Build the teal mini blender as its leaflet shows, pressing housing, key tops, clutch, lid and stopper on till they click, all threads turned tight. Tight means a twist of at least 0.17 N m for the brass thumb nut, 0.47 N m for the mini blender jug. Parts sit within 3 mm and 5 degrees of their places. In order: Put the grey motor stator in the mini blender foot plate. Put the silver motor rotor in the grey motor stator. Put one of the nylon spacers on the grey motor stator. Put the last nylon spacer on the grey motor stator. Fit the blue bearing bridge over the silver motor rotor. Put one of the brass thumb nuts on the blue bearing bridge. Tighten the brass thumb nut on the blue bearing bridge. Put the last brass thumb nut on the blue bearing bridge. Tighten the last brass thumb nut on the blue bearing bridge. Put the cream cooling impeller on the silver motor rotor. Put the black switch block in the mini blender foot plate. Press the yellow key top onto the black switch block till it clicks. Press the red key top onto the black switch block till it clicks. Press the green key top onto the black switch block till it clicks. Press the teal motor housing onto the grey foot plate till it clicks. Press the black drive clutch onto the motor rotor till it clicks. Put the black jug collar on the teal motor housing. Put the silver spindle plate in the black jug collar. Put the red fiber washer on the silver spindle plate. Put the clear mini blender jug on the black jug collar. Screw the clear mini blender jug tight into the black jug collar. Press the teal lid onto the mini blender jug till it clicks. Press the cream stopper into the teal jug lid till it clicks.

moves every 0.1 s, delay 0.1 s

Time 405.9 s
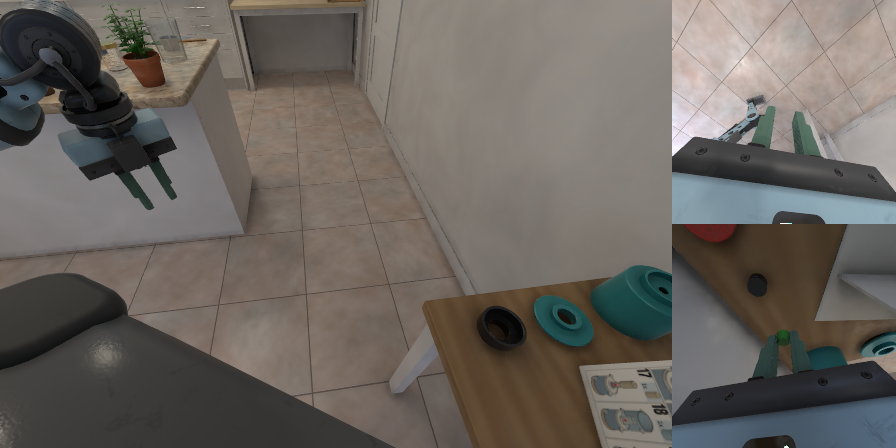C548 R676622256499594535400501495017e636547176 L428574331500600500573500569025e368540287 E522548

R489481472488471498500
R488483471487470497500
R489484470487470495500
R490485470488471494500
R491488472490473493500
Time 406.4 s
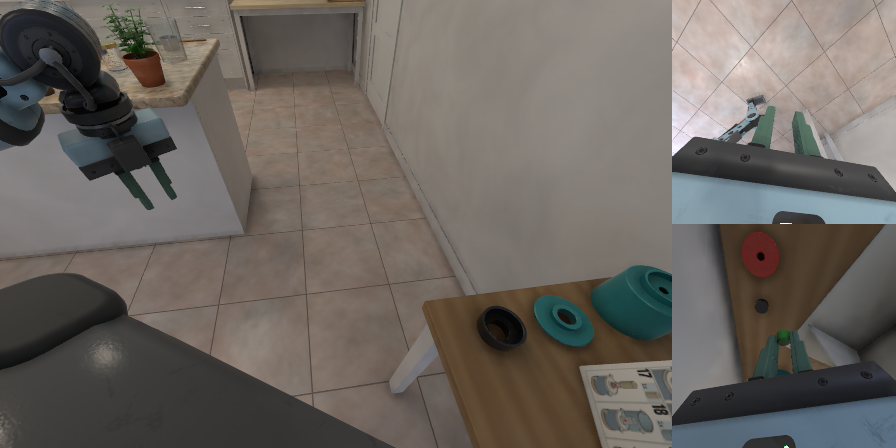C548 R670613241494599510417500444017e635545171 L428574331500600500573500569025e368540287 E522548

R492491476492477494500
R495497483495484496500
R498503491497491497500
R499504496498496499500
hold
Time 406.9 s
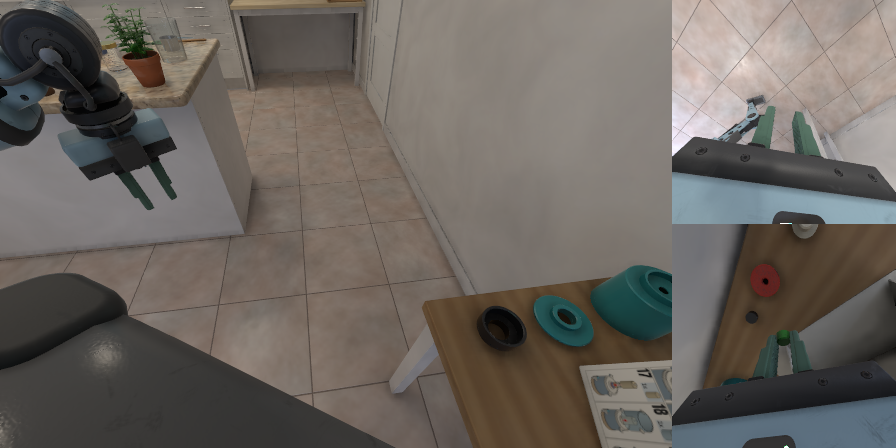C548 R668611233500600500435500424017e633544166 L428574331500600500573500569025e368540287 E522548

R500500500500500500500
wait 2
B500499496
B500497490
B499495482
B499494474
